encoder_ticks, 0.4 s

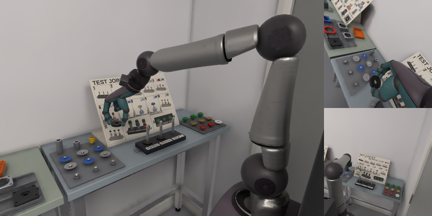R joints -19 4 -7 99 8 40 -11, 522 130 147, 0 1 -100, 95 32 0, 33, tips 15 23 124, 24 71 125, 6 71 125, -10 42 56, -22 42 51. Torso joints 486. Base. Camera -28 547 428, 61 -73 -32, -76 -64 3
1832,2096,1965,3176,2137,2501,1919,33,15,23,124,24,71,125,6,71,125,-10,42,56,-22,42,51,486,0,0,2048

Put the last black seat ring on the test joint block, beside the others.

1925,2048,1890,3228,2170,2505,1856,18,16,33,122,23,66,124,6,66,124,-10,43,56,-21,42,50,486,0,0,2048
